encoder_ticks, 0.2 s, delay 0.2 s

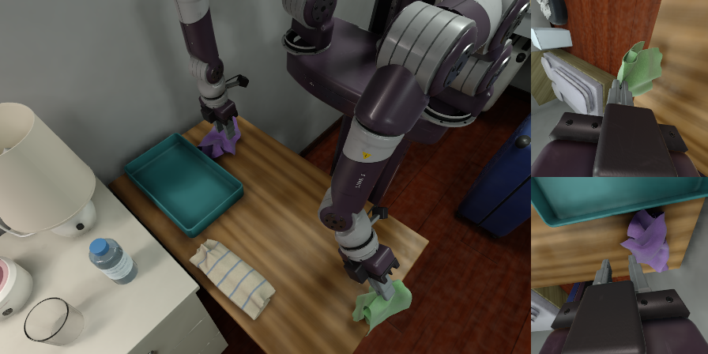R joints 17 42 10 129 -23 5 5, 306 -272 130, -11 0 -99, 1 -100 0, 33. L joints -3 39 35 94 -69 41 64, 405 306 139, -4 62 -79, -8 -79 -61, 3. Torso joints 814. Base. Camera 706 275 790, -43 -42 -80, -68 73 -2
2243,2528,2166,3516,1788,2100,2109,33,2010,2487,2449,3117,1266,2517,2776,3,814,0,0,2048

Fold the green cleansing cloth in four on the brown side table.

2243,2529,2166,3516,1789,2100,2108,33,1991,2514,2449,3098,1280,2521,2781,0,814,0,0,2048
